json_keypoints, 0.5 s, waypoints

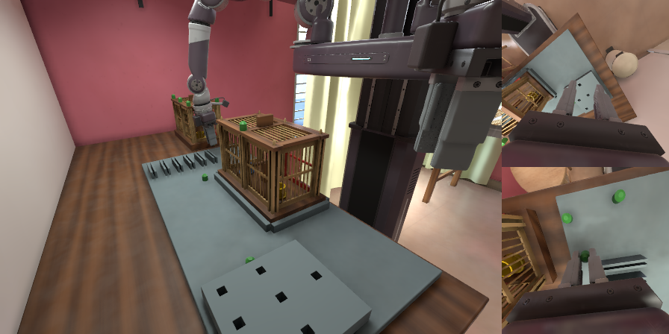R 348 -408 842, -15 -1 -99, 0 100 0, 17. L 366 339 1045, 1 0 -100, 71 71 1, 34. Base. Camera 650 434 1137, -45 -79 -43, -86 51 -3
{"right": {"points": [366.5, -406.9, 960.1, 348.3, -425.9, 841.6, 348.2, -389.1, 841.4]}, "left": {"points": [365.7, 338.4, 1165.5, 385.5, 357.9, 1045.6, 347.1, 319.4, 1045.3]}, "base": [0.0, 0.0, 0.000]}

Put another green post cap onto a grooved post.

{"right": {"points": [399.8, -257.9, 1090.0, 381.2, -268.1, 971.5, 381.1, -248.1, 971.4]}, "left": {"points": [365.9, 339.4, 1165.2, 385.8, 358.8, 1045.3, 347.3, 320.2, 1045.1]}, "base": [-0.1, 0.1, 0.000]}
